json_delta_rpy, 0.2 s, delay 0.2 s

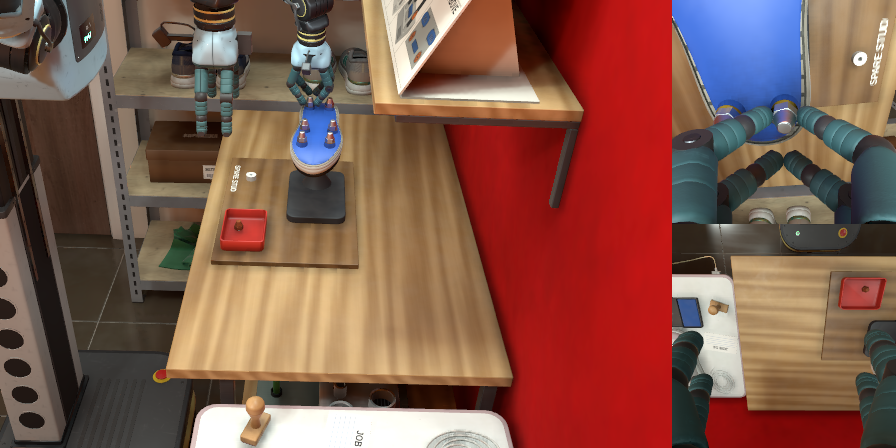R 359 -199 418, 0 0 -100, 0 100 0, 112, tips 19 -66 131, 19 66 131, -19 66 131, -19 -66 131. L 506 249 236, 2 13 -99, -99 13 0, 16, tips 19 16 131, 19 -16 131, -19 -8 128, -19 8 128. Base. Camera 496 -1264 940, 4 82 -57, 100 -2 5

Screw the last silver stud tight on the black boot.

{"left": {"position": {"x": -6.2, "y": -4.4, "z": -0.5}, "rotation": {"roll": -0.1, "pitch": 0.0, "yaw": 24.2}, "grip": 0.24, "index": {"index_x": 0.0, "index_y": 1.6, "index_z": 0.0}, "middle": {"middle_x": 0.0, "middle_y": -3.1, "middle_z": 1.0}, "ring": {"ring_x": 0.0, "ring_y": 2.7, "ring_z": 1.1}}}
